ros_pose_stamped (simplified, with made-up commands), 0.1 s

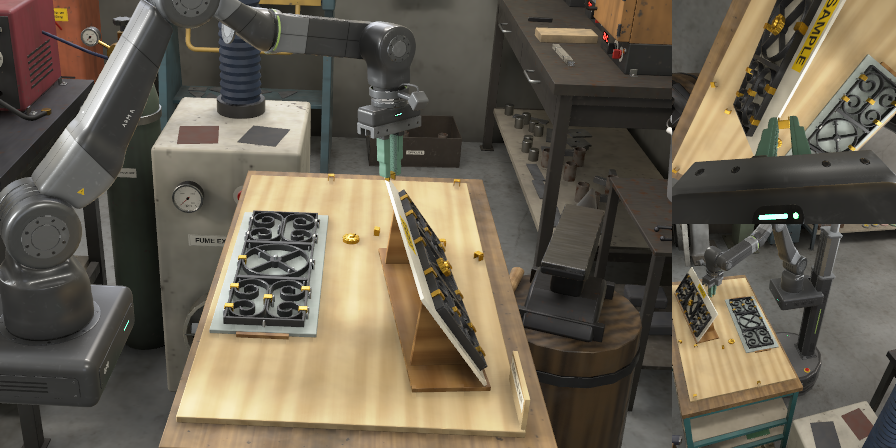R 628 242 238, 7 -7 -100, -77 -64 -1, 15. Base. Camera 577 -1251 858, -3 90 -44, 100 4 3
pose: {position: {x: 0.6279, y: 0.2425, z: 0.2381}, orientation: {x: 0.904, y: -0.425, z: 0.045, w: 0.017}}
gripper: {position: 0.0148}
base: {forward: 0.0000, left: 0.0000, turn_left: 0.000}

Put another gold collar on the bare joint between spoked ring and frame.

pose: {position: {x: 0.5950, y: 0.2448, z: 0.2162}, orientation: {x: 0.868, y: -0.494, z: 0.040, w: 0.024}}
gripper: {position: 0.0062}
base: {forward: -0.0002, left: 0.0002, turn_left: 0.000}
